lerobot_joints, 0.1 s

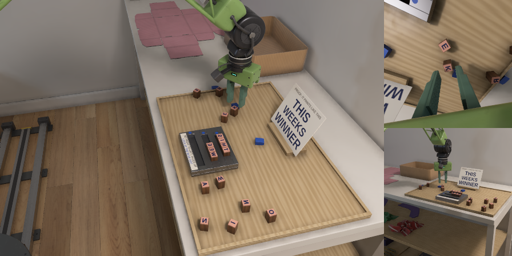R joints -8 51 81 0 48 146, 991 124 50, 0 0 -100, -66 75 0, 30. Torso joints 607. Camera 725 -653 651, 13 75 -65, 98 -17 -1
{"j1.pos": -7.6, "j2.pos": 51.1, "j3.pos": 81.0, "j4.pos": -0.3, "j5.pos": 47.9, "j6.pos": 146.5, "grip.pos": 29, "t1.pos": 607.2}

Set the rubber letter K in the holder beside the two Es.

{"j1.pos": -7.7, "j2.pos": 51.2, "j3.pos": 81.0, "j4.pos": -0.2, "j5.pos": 47.5, "j6.pos": 147.0, "grip.pos": 29, "t1.pos": 607.2}
